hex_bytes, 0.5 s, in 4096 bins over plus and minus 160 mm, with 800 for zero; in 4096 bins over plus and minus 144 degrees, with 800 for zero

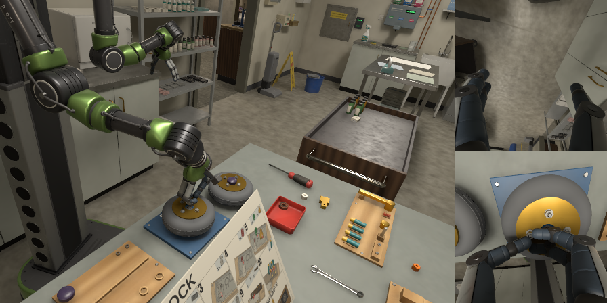R -32 570 676, -2 100 -1, -55 -2 -83, 0, tips 0 -8 128, 12 10 131, -12 3 128. L -275 454 1492, 7 99 12, -92 1 40, 126, tips 0 75 145, 12 -74 147, -12 -74 147. Base. Camera 648, 6 50 86, 99 -12 0

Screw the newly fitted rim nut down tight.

80A7BF8008037FCA77FFF800800800800800800800800800800800800800800800000800800800800800800800800800800800800
